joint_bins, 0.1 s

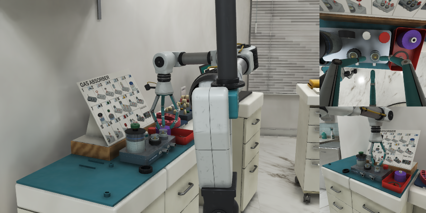R joints 69 109 -73 87 -82 85 -70, 293 -683 125, 0 0 -100, -67 -74 0, 49, tips 0 -31 199, 27 16 199, -27 15 199. Torso joints 322. Base. Camera -52 1101 665, 20 -95 -24, -98 -20 -1

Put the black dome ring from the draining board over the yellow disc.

128 133 129 143 129 127 127 93 128 128 128 128 128 128 128 128 128 128 128 128 128
